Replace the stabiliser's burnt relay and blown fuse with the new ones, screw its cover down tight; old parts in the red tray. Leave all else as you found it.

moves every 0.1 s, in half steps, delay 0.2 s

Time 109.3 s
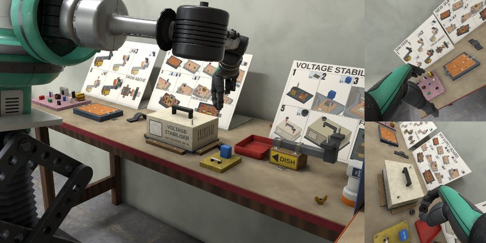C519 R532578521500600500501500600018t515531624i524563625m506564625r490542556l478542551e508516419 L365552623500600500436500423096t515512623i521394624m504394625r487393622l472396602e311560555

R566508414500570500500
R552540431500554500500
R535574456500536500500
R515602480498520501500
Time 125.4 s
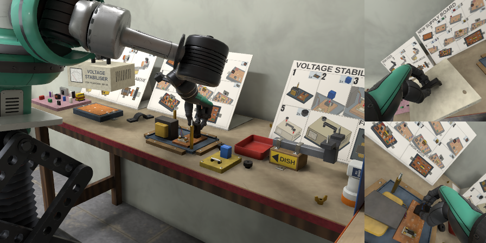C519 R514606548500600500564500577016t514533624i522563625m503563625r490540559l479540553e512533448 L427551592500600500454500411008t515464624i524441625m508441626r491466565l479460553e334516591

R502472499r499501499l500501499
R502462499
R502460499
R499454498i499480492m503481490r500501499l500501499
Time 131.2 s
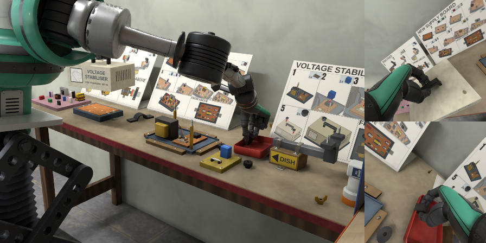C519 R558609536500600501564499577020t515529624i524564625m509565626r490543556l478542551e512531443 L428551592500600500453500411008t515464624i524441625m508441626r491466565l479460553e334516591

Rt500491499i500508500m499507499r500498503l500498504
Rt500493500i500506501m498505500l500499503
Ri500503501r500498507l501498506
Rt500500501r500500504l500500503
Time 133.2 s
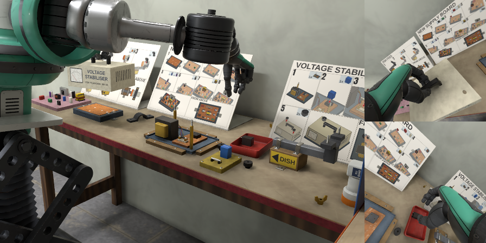C519 R541572542500600500565500576034t515523625i524571625m507572625r490540566l479539560e514520438 L427551592500600500453500411008t515464624i524441625m508441626r491466565l479460553e334516591

R469496512
hold
hold
hold
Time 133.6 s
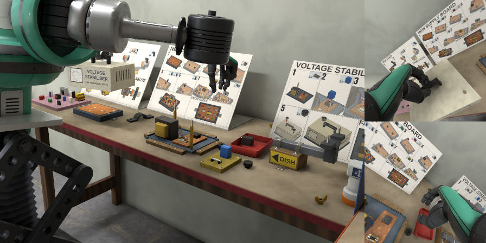C519 R532571546500600500565500576034t515523625i524571625m507572625r490540566l479539560e514521442 L427551592500600500453500411008t515464624i524441625m508441626r491466565l479460553e334516591

hold
Rt500495501i499507502m499494497
Rt500483501i497519502m498479483
Rt500472500i494528500m499475466
Rt500471498i493526497m500480458
Ri494516496m501491470
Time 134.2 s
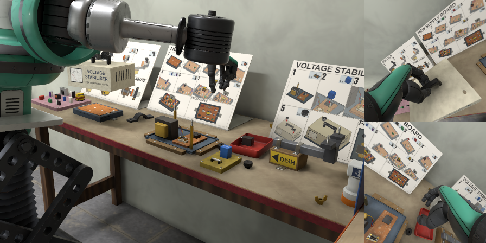C519 R532571546500600500564500576039t515517626i523579627m505563620r490540566l479539560e514521442 L427551592500600500453500411008t515464624i524441625m508441626r491466565l479460553e334516591

Rm501499485
Rt500497499i499502499m501500493
hold
R494500499t500507501i500497501
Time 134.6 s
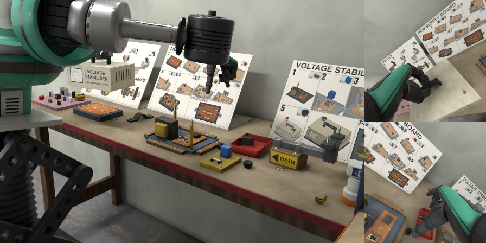C519 R532571546500600500564500576070t515489623i515606624m506543578r490540566l479539560e514521442 L427551592500600500453500411008t515464624i524441625m508441626r491466565l479460553e334516591

R479504495499500496500t500513501i500492501
R459510490497500492500t500515500i500486502
R435516485495500486500t500512495i500485497
R416522482494502485500t500511488i500487490e501504504
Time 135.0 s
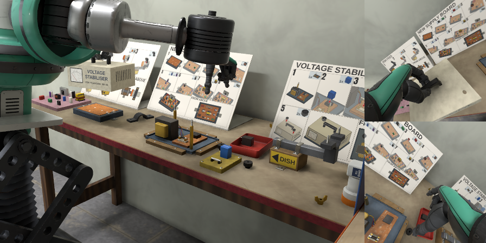C519 R530571546501600500565500576063t515495624i515602625m507543575r490540566l479539560e514521442 L428551592500600500453500411008t515464624i524441625m508441626r491466565l479460553e334516591

R404526480493502483500t500511484i500488484e500506514
R410532481493500483500t501509487i501490486e500514524
R426540482494500485500t501511493i501490492e499520526
R447550484495500489500t501511497i501490497
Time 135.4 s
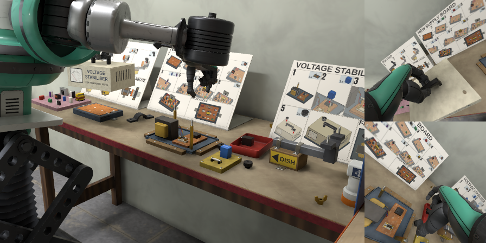C519 R515576542511599496565496576036t516512614i515582616m507543575r490540566l479539560e514522442 L427551592500600500453500411008t515464624i524441625m508441626r491466565l479460553e334516591

R469556488t501511499i501490500
R486562490498500497500t501508500i501493500
R498562494t501505500i501495500
R504564495t501503500i501496500
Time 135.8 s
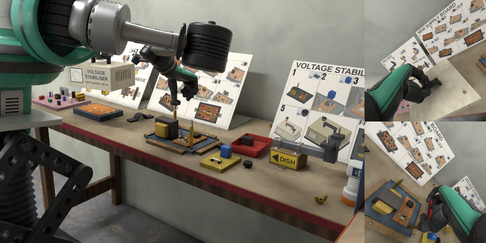C519 R504585539519598493564493576017t517524607i517569608m507543575r490540566l479539560e513527446 L427551592500600500453500411008t515464624i524441625m508441626r491466565l479460553e334516591

R505564494t499497499i500496499m500500499
R505560494t499495500i500499500m499500500e497516502
R504548495t500501500i500499500
R505534497t501506498i501494498m500500499r500500499l500500499
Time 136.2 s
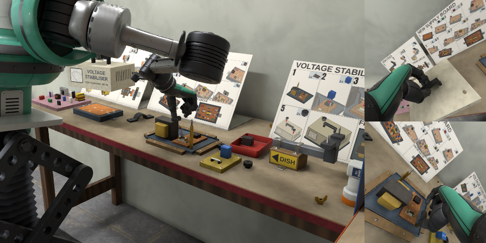C519 R504599538520598492564493576009t518529606i518563608m507543574r490540566l479539560e512532447 L427551592500600500453500411008t515464624i524441625m508441626r491466565l479460553e334516591

Rt501500500i500499500m501500500r499500500
R502504499t500501500r500500501l501500500
Rt500501501m500500501r500500501l500500501
Ri500502500
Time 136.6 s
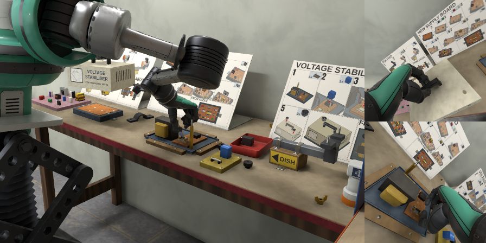C519 R505606537520598492564493576006t518531605i518560607m506543574r490540565l478539559e512534447 L428551592500600500453500411008t515464624i524441625m508441626r491466565l479460553e334516591

R499502498t500501500i500501500
R499514498
R499524498500502500500
R498526497
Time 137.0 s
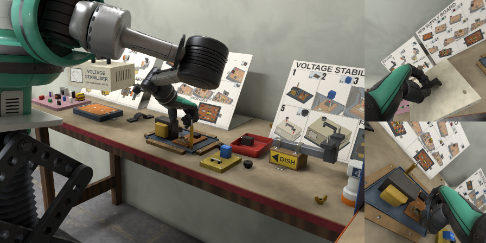C519 R505607537520598492564493576007t518531606i518563607m506543574r490540566l478539560e512534447 L427551592500600500453500411008t515464624i524441625m508441626r491466565l479460553e334516591

R499524498
R499522498
R500518500
R500508500
